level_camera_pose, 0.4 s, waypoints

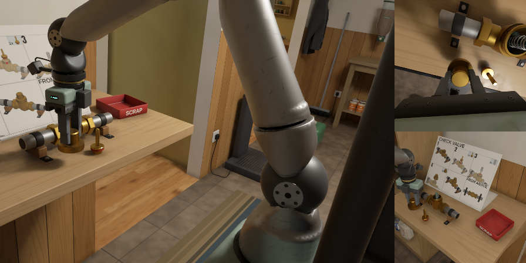R -255 342 715, 0 100 0, 21 0 98, 35. Camera 1297, 5 38 92, 99 -12 0
R436586429500600500521500598035

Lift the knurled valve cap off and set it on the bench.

R436593429500600500551500586001
